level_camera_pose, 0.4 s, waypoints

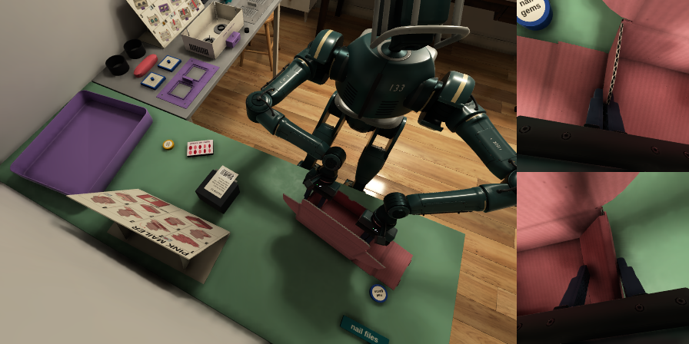R 161 890 337, -23 90 -37, -78 5 62, 43. L 322 920 202, -25 92 -31, -76 1 65, 3. Base. Camera 1720, -3 88 47, 100 4 0
R540722334477590463422505562043 L581730300475592469424501565003 B500500500

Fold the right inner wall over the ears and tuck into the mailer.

R539727335472589464423501564034 L580731300475591468423501564005
